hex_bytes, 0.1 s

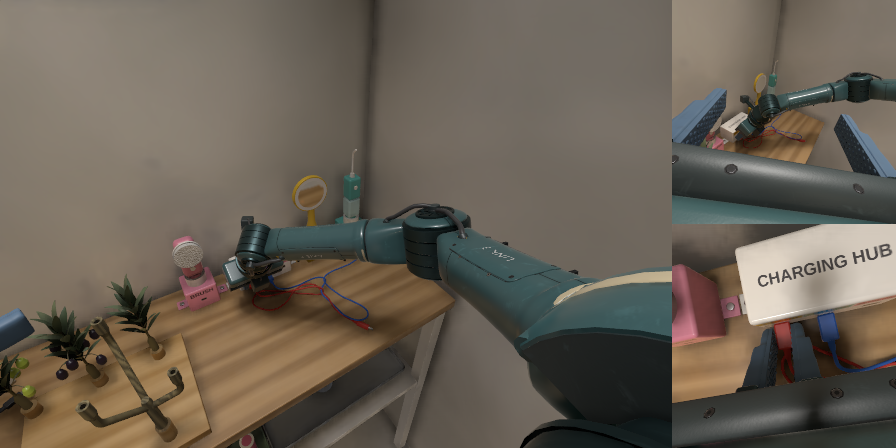R -193 549 519, -27 87 41, 85 1 53, 16. L -280 192 171, 53 7 84, 84 5 -53, 110. Base. Head -32 37. Camera 586, 0 60 80, 100 0 0

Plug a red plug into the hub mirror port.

81880080D800800800FFF800800800800800800000800800800800800
